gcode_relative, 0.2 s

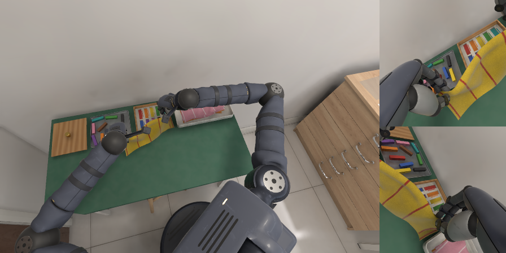R 534 -211 177, 0 0 -100, 99 15 0, 0, tips 17 44 122, 21 59 125, 4 57 124, -12 54 121, -28 55 109. L 553 -12 177, 0 0 -100, -95 32 0, 3, tips 15 -42 122, 21 -56 125, 4 -65 124, -13 -57 122, -28 -60 109. Base. Camera 146 45 924, 33 -34 -88, -68 -73 3

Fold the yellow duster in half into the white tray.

T1 G91 G1 X0.8 Y-19.3 Z-0.1 A0.0 B0.0 C1.4 S0.0
T2 G91 G1 X-4.1 Y-18.6 Z-0.1 A0.0 B0.0 C1.3 S0.0
